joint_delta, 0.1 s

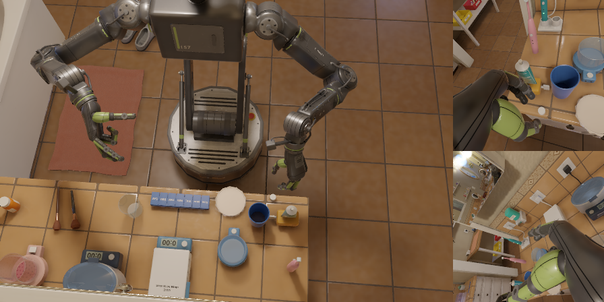R joints 56 59 -26 121 -100 57 -67, 489 -151 444, 21 97 -13, 91 -24 -35, 96, tips 15 -12 123, 23 106 124, 6 106 125, -10 40 66, -21 39 60. L joints 31 55 -23 117 47 -87 77, 485 287 159, 7 -40 -91, -82 -54 17, 34, tips 15 -22 124, 24 -71 125, 6 -71 125, -10 -40 66, -22 -39 60. Torso joints 432. Camera 905 181 1474, -36 -5 -93, -8 100 -3

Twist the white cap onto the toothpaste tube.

R500500500500501500500500t500500500i500500500m500500500r500500500l500500500 L547437359484334438467499t500500500i500501500m500500500r500500501l500501500
